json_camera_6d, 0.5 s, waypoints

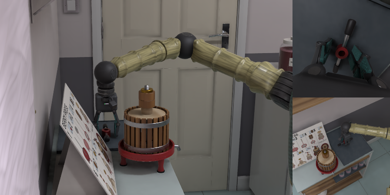R -153 129 1877, -1 96 28, -99 3 -13, 60. Camera 685, 1 -96 -28
{"arm": {"position": [-0.153, 0.129, 1.877], "rotation": [0.133, 0.279, -0.951, -0.991, 0.028, -0.131], "gripper": 0.060}}

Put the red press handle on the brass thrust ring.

{"arm": {"position": [-0.153, 0.129, 1.877], "rotation": [0.133, 0.277, -0.952, -0.991, 0.028, -0.130], "gripper": 0.000}}
